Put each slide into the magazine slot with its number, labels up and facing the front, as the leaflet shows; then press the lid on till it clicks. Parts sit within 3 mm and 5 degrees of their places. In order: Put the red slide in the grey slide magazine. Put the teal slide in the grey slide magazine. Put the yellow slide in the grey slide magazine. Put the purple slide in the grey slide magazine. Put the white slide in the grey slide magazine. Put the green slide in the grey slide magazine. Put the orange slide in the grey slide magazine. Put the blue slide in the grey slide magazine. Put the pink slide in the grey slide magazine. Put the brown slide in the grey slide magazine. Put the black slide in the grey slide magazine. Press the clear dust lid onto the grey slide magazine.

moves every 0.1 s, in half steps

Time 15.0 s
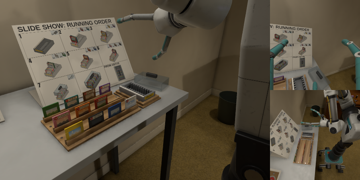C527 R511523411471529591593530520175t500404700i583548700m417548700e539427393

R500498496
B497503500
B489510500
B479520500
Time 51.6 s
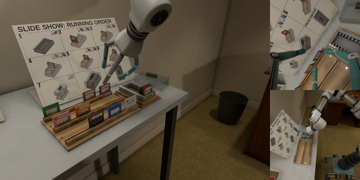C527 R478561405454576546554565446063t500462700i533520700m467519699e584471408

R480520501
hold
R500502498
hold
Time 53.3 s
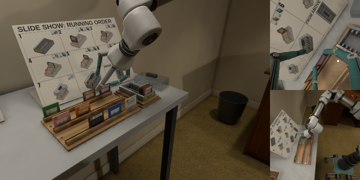C527 R471570409452573548552568448058t500465700i531518699m469518699e578477409

Rt500501500i499500500m500500501
Rt500504500i495498500m504498500
Rt500498501i500501501m501501501
Ri500501500m502500500
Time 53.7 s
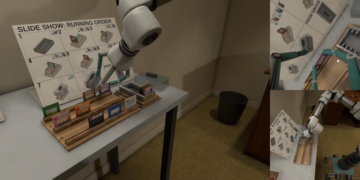C527 R471570409452573548552568448055t500467699i530517700m469517700e578477409

Ri500501500
hold
hold
R500476498i498500500m502499500e508488498
R502450498e518474497
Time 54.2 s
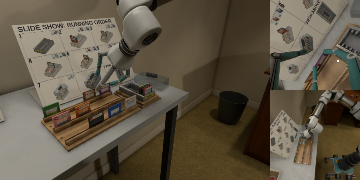C527 R471569409452573548552568448057t500466699i531518700m470518700e578476409

R506418498e528460493
R518404497e542458493
R550422498e570470500
R584450499i497499500m502500500e598488507
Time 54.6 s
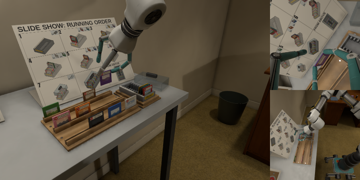C527 R474555409451573548551569448057t500466699i531518700m470517700e585469408

R610476500502500500500e622504512
R618488500i497499499e626516508
R616496500502500500500m503499499e628526504
R606504497e620532500
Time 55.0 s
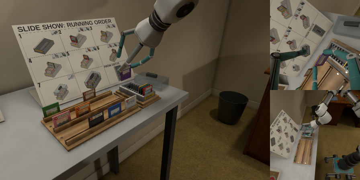C527 R494552410451572549551569449056t500466699i530517699m469517700e606470409

R578520497500500500500e588534499
R548538494500500500500e550532502
R522548493m503500499e516526505
R508546492e500522506
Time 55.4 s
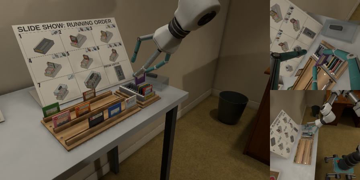C527 R505558410450572549551569449056t500466699i530517699m470517699e617475409

R504530494e500514504
hold
hold
R500498496m503500500
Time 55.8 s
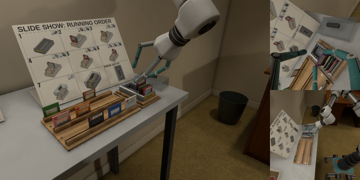C527 R505562409451572549551569449056t500466699i530517699m470517699e616477409

hold
hold
R498502496i497499500m504499500
R498506496
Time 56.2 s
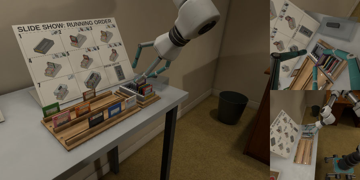C527 R505562409451572549551569449056t500466699i530517699m470518699e615477410

R498510496
R500514496i496500500
R500518498
R500522498
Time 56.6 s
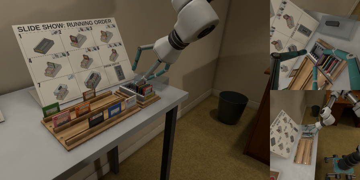C527 R505565409451572549551569449056t500466699i530517700m470517700e614478410

R500524498i496499499
R500522498
R500516496
Ri496499499
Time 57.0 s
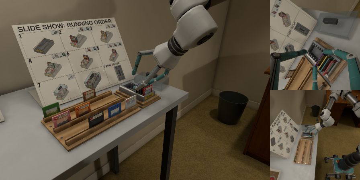C527 R505569409451572549551569449056t500466699i530517700m470517700e613480411

hold
hold
Rt500497500i498501499m501501499
Rt500496500i500502499m499502499
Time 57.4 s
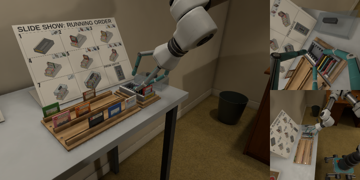C527 R505569409451572549551569449057t500465699i530517699m470517700e613480411

hold
Ri501502500m499501500
Rm499501500
Ri502501501m498500501
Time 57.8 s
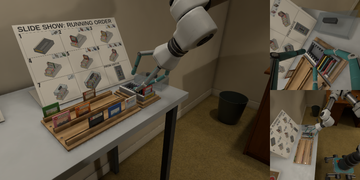C527 R505569409451572549551569449061t500462699i531519699m468519699e613480411

hold
Ri502500500
Ri501499500
hold
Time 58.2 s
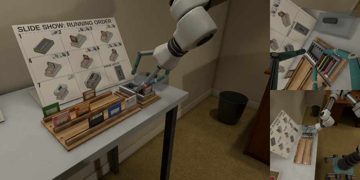C527 R505569409451572549551569449064t500462699i533519699m467519700e613480411

R500494498
R500476498
R498454492e516480493
R495444466e502470494
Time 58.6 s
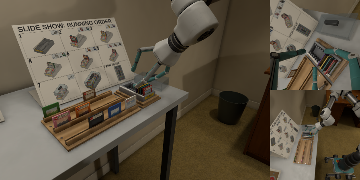C527 R505565409451572549551569449064t500462699i533519699m467519700e614479410

R490446436498500498500e470462493
R485464405498500496500e438462498
R482482389496500496500e408464495
R482496383496500496500e394466493
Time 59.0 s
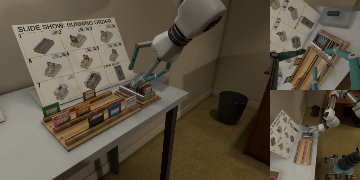C527 R502559393452574547552568448064t500462699i533519699m467519700e603471409

R482504391496500496500
R484516423498500496500
R485528461
R490524488
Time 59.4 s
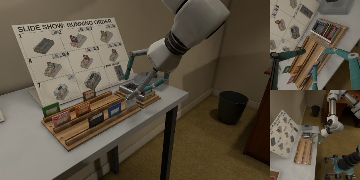C527 R500563381453575547553566447064t500462699i533519699m467519700e586469408

hold
hold
hold
R490504508
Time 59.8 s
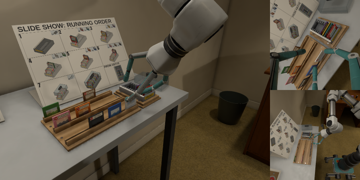C527 R499564381453575547553566447064t500462699i533519699m467519700e585470408

R479512517
R477518521
R484520513e500510504
R490520506
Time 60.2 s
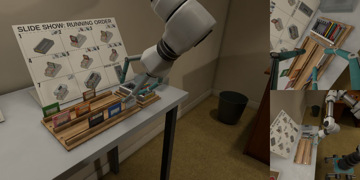C527 R496567385453575546553566447064t500462699i533519699m467519700e584472409

R496520498500500500500
R500514496
R500506498
R500500498
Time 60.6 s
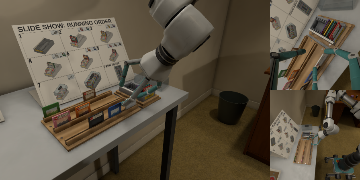C527 R496570385453575546554566447064t500462699i533519699m467519700e582473409

Rt500503500i498499500m503498500
Ri497498500m504498499
Rt500507499i491495499m509495498
Rt500501500i499500500m501500500
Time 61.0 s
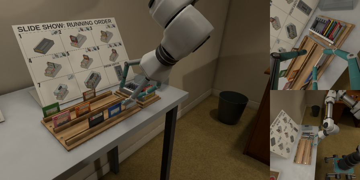C527 R496570385453575546554566447054t500467699i530516699m470516699e582473409

Rt500503499i495498499m505497499
Rt500498501i499501500m500501501
hold
Rm500502500
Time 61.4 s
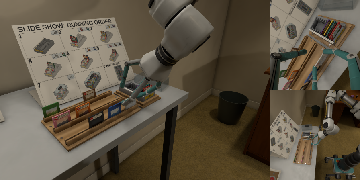C527 R496570385453575546553566447057t500465700i530517699m469517700e582473409

hold
Rm502501500
Ri498500500m502500500
R500494496
R500472496
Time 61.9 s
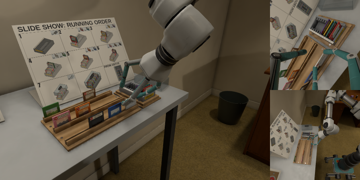C527 R496570385453575546553566447057t500465700i530518700m469518700e582473409

R500446498i498499500
R502416508m502499500e556460496
R507404522e576458494
R514422558e604482501
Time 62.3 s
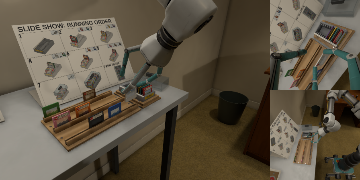C527 R496558386453575546553566447057t500465700i530517700m469518700e590467408

R523454591m503499499e624514508
R528482613e628538510
R528496613i497499500e614542506
R525516587i497499499
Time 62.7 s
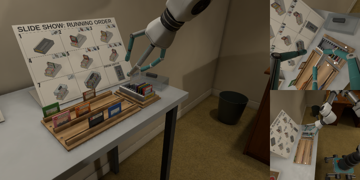C527 R500552402454576546554565447056t500465700i531517700m470517699e610471409

R518534555
R511548522
R504548504
R502532496500500500500i497500500
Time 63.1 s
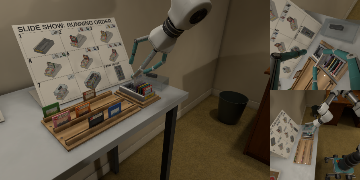C527 R503560412453576546554566447056t500465700i530517699m470517699e614476410

Rm503499500
R500502496
hold
hold
